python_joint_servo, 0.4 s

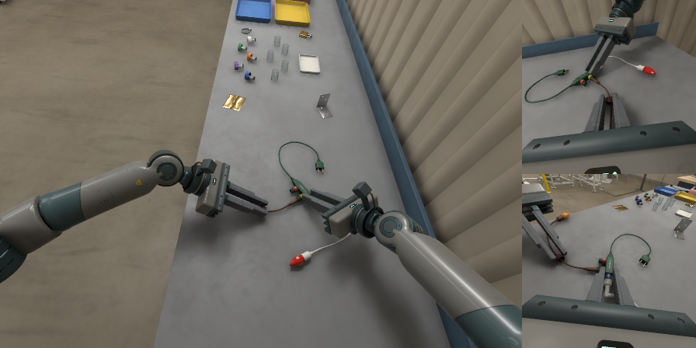R joints -59 114 38 92 145 -21 128, 728 -442 24, 65 46 -60, 58 -82 0, 19. L joints 76 -3 -76 58 -71 48 -47, 683 -310 22, -3 -86 -52, -100 4 0, 17. Torso joints 565. Camera 342 -268 626, 60 -5 -80, 3 -100 8
right.servo_j([-1.030, 1.984, 0.671, 1.604, 2.535, -0.359, 2.228])
right.gripper.move(0.019)
left.servo_j([1.334, -0.054, -1.320, 1.020, -1.234, 0.837, -0.823])
left.gripper.move(0.017)
torso.move(0.565)

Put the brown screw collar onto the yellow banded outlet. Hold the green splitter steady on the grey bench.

right.servo_j([-1.032, 1.984, 0.672, 1.603, 2.536, -0.359, 2.227])
right.gripper.move(0.000)
left.servo_j([1.499, -0.039, -1.672, 1.263, -1.676, 0.413, 0.068])
left.gripper.move(0.011)
